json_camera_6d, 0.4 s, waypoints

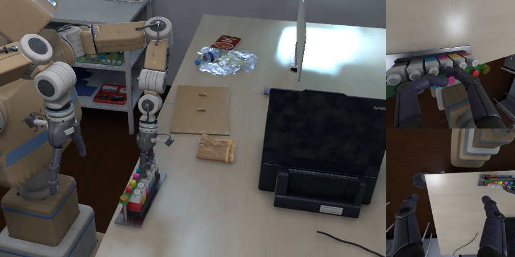R -295 97 1138, -2 84 55, 25 -53 81, 126, tips 0 -74 146, 0 74 147. L -158 150 1555, -10 97 23, -22 20 -95, 0, tips 0 -4 142, 0 -12 109. Base. Camera 1094, 2 -84 -55
{"right": {"position": [-0.295, 0.097, 1.138], "rotation": [-0.968, -0.155, 0.199, 0.251, -0.526, 0.813], "gripper": 0.126, "thumb": [0.000, -0.074, 0.146], "index": [0.000, 0.074, 0.147]}, "left": {"position": [-0.158, 0.150, 1.555], "rotation": [0.970, 0.145, -0.197, -0.224, 0.199, -0.954], "gripper": 0.000, "thumb": [0.000, -0.004, 0.142], "index": [0.000, -0.012, 0.109]}, "base": [0.000, 0.000, 0.000]}

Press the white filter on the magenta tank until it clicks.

{"right": {"position": [-0.294, 0.097, 1.138], "rotation": [-0.968, -0.155, 0.199, 0.251, -0.525, 0.813], "gripper": 0.126, "thumb": [0.000, -0.074, 0.146], "index": [0.000, 0.074, 0.147]}, "left": {"position": [-0.158, 0.149, 1.557], "rotation": [0.971, 0.149, -0.185, -0.214, 0.204, -0.956], "gripper": 0.000, "thumb": [0.000, 0.000, 0.147], "index": [0.000, -0.012, 0.109]}, "base": [0.000, 0.000, 0.000]}
